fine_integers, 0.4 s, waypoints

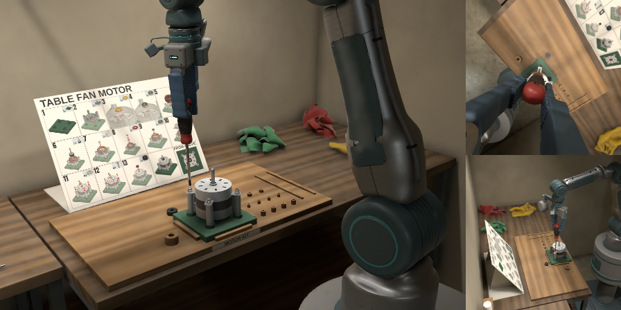R 525 87 279, 1 -1 -100, 62 -78 2, 31. Base. Camera -441 611 579, 78 -51 -35, -56 -83 -2
52471,8704,27925,29491,10328,46,3095,0,0,0

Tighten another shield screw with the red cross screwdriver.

53063,9956,27960,21088,22978,42,2236,-11,-10,0
